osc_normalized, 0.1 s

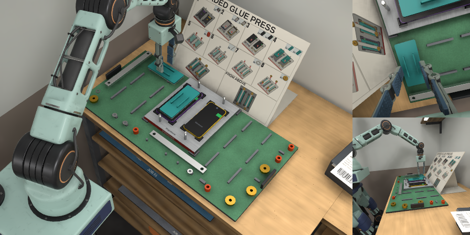R 645 121 65, 0 0 -100, -99 12 0, 42. Base. Camera -250 -516 1137, 52 34 -78, 56 -83 1

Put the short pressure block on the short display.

[0.000, 0.001, -0.027, 0.000, 0.000, 0.000, 0.38, 0.000, 0.000, 0.000]
